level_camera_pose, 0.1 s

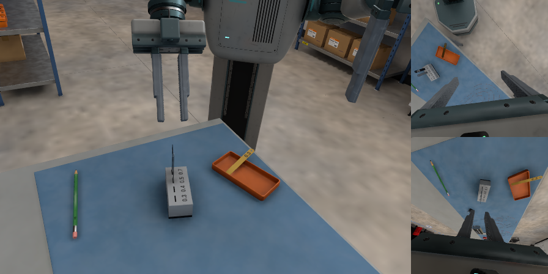R -37 299 473, 11 77 -62, 98 0 17, 30. L 302 198 399, 0 100 0, 99 0 -14, 128. Camera 468, 4 59 81, 100 -8 0
R491575368511577438598500517030 L576550350500600500599500486128

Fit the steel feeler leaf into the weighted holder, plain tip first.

R491574368511578438598499517030
